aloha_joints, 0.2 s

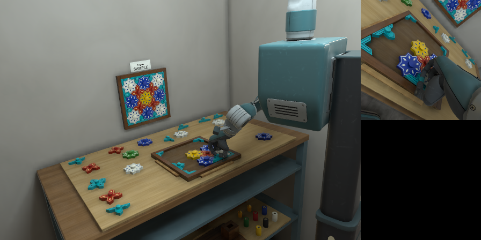R joints 50 41 -93 129 13 -92 97, 384 -61 41, -3 -1 -100, 99 -13 -3, 4, tips 18 34 106, 18 60 108, 6 45 63, -10 42 56, -22 41 51. Torso joints 827. Base. Camera -249 774 580, 67 -66 -33, -72 -69 -8
[0.869, 0.723, -1.628, 2.244, 0.218, -1.605, 1.701, 0.04, 0.018, 0.034, 0.106, 0.018, 0.060, 0.108, 0.006, 0.045, 0.063, -0.010, 0.042, 0.056, -0.022, 0.041, 0.051, 0.827, 0.000, 0.000, 0.000]

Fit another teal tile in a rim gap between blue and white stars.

[0.862, 0.725, -1.635, 2.228, 0.206, -1.579, 1.693, 0.00, 0.018, 0.039, 0.104, 0.020, 0.053, 0.104, 0.006, 0.044, 0.063, -0.010, 0.042, 0.056, -0.021, 0.041, 0.051, 0.827, 0.000, 0.000, 0.000]
